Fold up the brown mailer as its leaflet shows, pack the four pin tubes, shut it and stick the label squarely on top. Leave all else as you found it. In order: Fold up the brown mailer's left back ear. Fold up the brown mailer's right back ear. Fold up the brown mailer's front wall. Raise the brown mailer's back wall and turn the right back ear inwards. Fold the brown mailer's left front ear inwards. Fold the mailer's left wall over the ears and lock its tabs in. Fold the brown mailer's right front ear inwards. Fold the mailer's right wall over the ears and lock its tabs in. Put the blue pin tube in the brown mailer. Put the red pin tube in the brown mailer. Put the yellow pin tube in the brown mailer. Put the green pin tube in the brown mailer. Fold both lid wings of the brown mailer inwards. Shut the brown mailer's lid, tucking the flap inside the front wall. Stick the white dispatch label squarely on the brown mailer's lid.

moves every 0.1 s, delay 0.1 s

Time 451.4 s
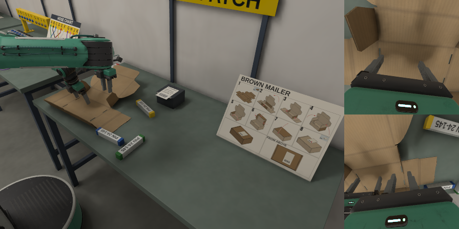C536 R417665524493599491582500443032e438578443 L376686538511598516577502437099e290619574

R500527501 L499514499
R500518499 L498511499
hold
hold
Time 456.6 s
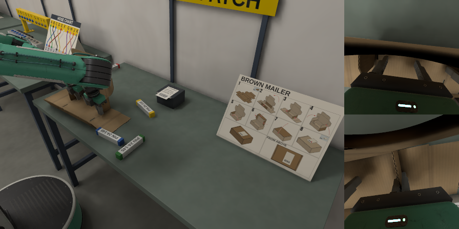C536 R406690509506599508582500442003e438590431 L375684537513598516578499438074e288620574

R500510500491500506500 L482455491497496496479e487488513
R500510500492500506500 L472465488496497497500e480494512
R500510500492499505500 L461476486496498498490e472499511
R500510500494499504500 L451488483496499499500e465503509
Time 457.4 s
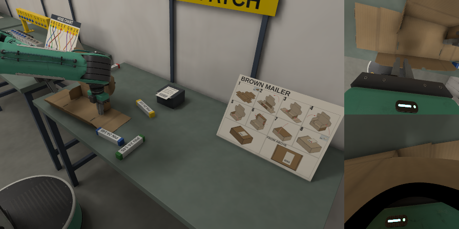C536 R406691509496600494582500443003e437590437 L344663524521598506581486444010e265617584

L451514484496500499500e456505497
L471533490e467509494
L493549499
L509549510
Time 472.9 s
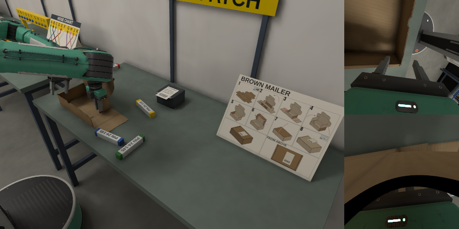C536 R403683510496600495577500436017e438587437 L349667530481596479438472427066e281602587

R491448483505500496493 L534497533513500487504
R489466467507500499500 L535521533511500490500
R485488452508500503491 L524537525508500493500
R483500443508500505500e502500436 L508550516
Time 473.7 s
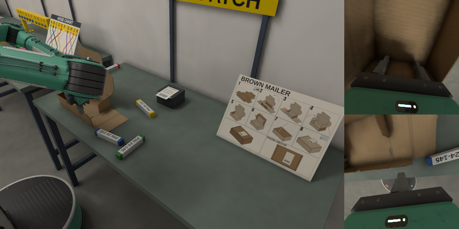C536 R393670479491599514575516436000e441579399 L361687546500600499435499424070e281606586

R502542501 L499515500
R514526514500500502500e501507516 L499511500
R526507525500499504500
R523498536500499507500 L499511500499500500500
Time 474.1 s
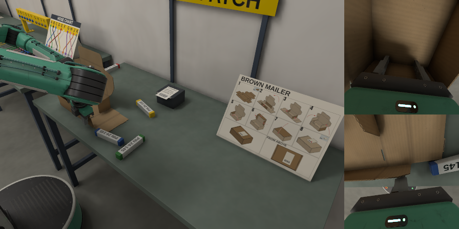C536 R396684482488598515575519436000e440586401 L361690547500600500435500424070e281608585

R511497541500498509500
R495497542501498509500
R481498538501499509500
R467499527500499508500e498508529
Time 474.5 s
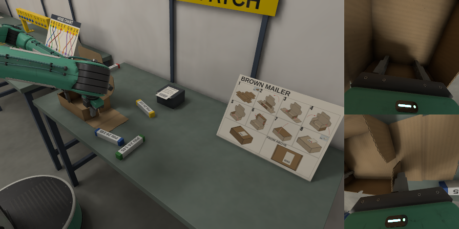C536 R398683499475596515573529438000e440586412 L361690547500600500435500424070e281608584

R460500515500499506500
R463500503
R471501495501500501500
R485501495
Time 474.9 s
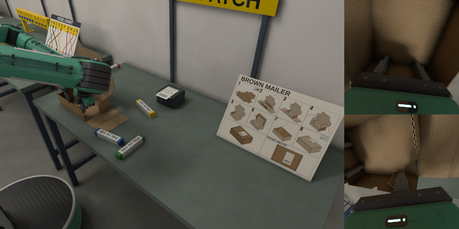C536 R383683503469594514572533439000e439590422 L361690547500600500435500424070e281608585

R495498497
R511483502
R526466505 L498511500
R534457501e507472483
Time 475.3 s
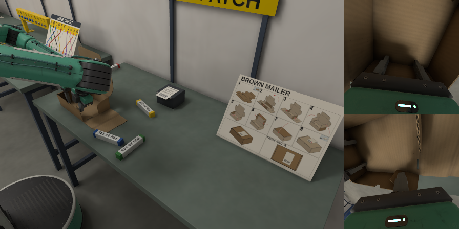C536 R385679504468594515572534439000e440589421 L361690546500600500434500425070e282608585

R534459495499500500525e506472480
R536475489497500495500e504479482
R539493483496500490540e502486486 Le501503498
R540501481495501488529
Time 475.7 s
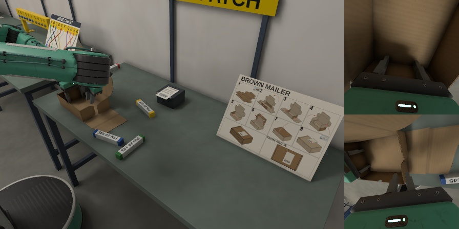C536 R400665501473595513573529438032e442578413 L361690546500600500434500425070e282608585

R541503481495501487533
R539508481495501488500
R536516482496501490519
R528532484497501494500e499507498
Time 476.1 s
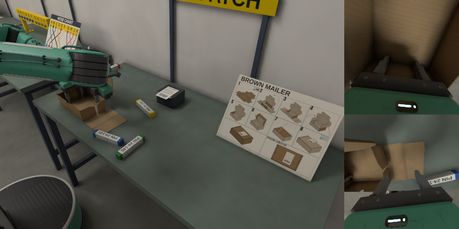C536 R418668492490599507576512436084e442575407 L361690546500600500434500425070e282607585

R520546486e498516502
R511543491500500499500e498517505
R503532497
R500519501
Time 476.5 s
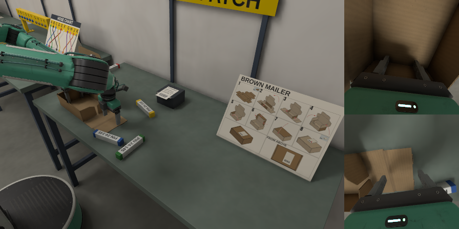C536 R425685487494600505576508435090e442580407 L361690546500600500434500425070e282607585

R499513501
R499510500
R499509500
R500507500
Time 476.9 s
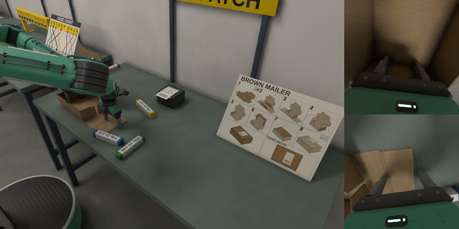C536 R425690487494600505576508435090e441583409 L362690546500600500434500425070e282607585

R500507500
hold
hold
R491506501500502500500 L499511499
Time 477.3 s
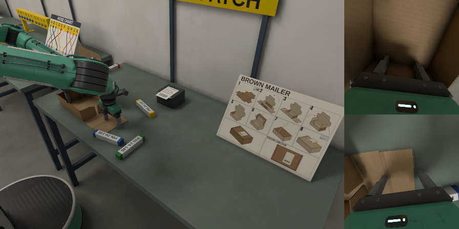C536 R425691487496600504576506435090e441583410 L362690546500600500434500425070e282607585

R484505502499503499500
R481504504500502501500 L500511498
R485503505 L501511497
hold
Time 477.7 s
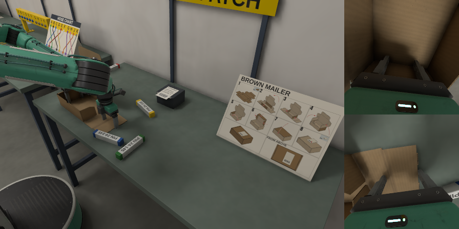C536 R422691488498600502574503433092e441584412 L361690546500600501434500425070e282607585

hold
R490502504
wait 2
R490501504
R490499504500500501500
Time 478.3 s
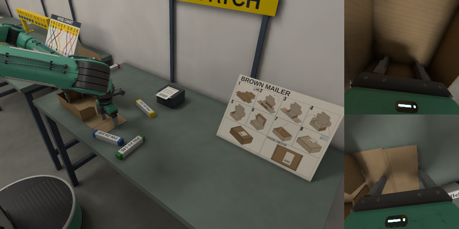C536 R422691488499600502574502433092e441584412 L362690546499600501434500424070e282607585

R490498504498500499500
R491497505497500497500
R492496506495500496500
R491494506495500496500e500497520
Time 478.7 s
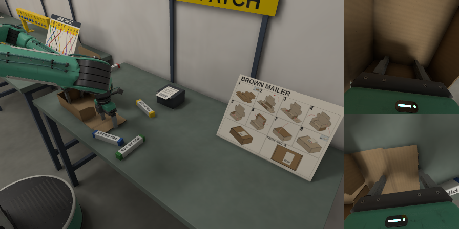C536 R421690488504600497574495433093e441584414 L362690546499600501434500425070e282607585

R491489507e501494511
R490485508503500503500e501494499
R489481509507500508500e502492485
R488479509510499511485 L500511498
